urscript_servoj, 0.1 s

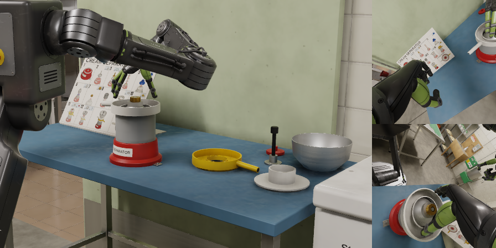R joints 60 48 -50 95 106 -91 -72, 444 -195 214, 9 5 -99, -37 93 1, 96, tips 15 -14 122, 21 108 123, 4 107 124, -12 108 121, -28 107 101. L joints 114 50 -105 111 86 -57 36, 494 143 314, -1 0 -100, -87 49 1, 25, tips 16 -19 106, 17 -74 107, 7 -43 74, -10 -40 66, -21 -40 59. Torso joints 432. Base. Camera -1216 -840 524, 94 27 -22, 28 -96 1
servoj([1.0411, 0.8454, -0.8669, 1.6503, 1.8468, -1.5849, -1.2565]) # right
rq_move(0) # right
set_thumb([0.015, -0.014, 0.122]) # right
set_index([0.021, 0.108, 0.123]) # right
set_middle([0.004, 0.107, 0.124]) # right
set_ring([-0.012, 0.108, 0.121]) # right
set_little([-0.028, 0.107, 0.101]) # right
servoj([1.9952, 0.8702, -1.8369, 1.9373, 1.4970, -0.9864, 0.6254]) # left
rq_move(189) # left
set_thumb([0.016, -0.019, 0.106]) # left
set_index([0.017, -0.074, 0.107]) # left
set_middle([0.007, -0.043, 0.074]) # left
set_ring([-0.010, -0.040, 0.066]) # left
set_little([-0.021, -0.040, 0.059]) # left
set_torso([0.432])
set_base([0.000, 0.000, 0.0000])

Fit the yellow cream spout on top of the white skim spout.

servoj([1.0606, 0.8417, -0.8592, 1.6474, 1.8572, -1.6042, -1.2413]) # right
set_middle([0.004, 0.108, 0.125]) # right
set_ring([-0.012, 0.109, 0.121]) # right
set_little([-0.028, 0.106, 0.101]) # right
rq_move(188) # left
set_base([0.000, 0.000, 0.0002])
